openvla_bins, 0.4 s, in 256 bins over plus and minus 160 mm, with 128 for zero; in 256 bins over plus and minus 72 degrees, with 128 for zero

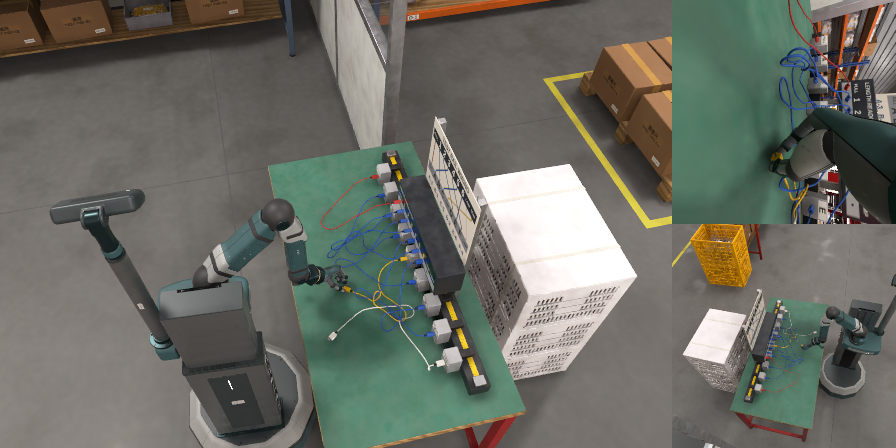R 31 240 2151, 57 70 43, 50 -71 50, 2, tips 15 35 125, 16 58 126, 6 46 63. Base. Camera 1874, -2 -60 -80

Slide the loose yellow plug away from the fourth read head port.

126 128 128 128 128 128 0 128 131 126 129 125 126 128 128 128 128 128 128
